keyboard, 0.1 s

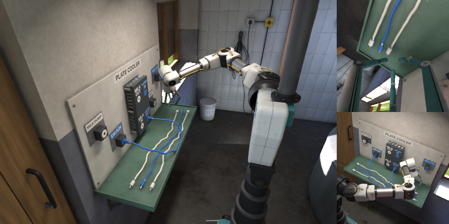R 2 695 1314, 11 92 37, -98 3 21, 37, tips 0 -24 200, 21 13 199, -21 13 199. Base. Camera 782, -2 50 86, 100 4 0

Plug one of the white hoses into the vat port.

> f6 w1 x1
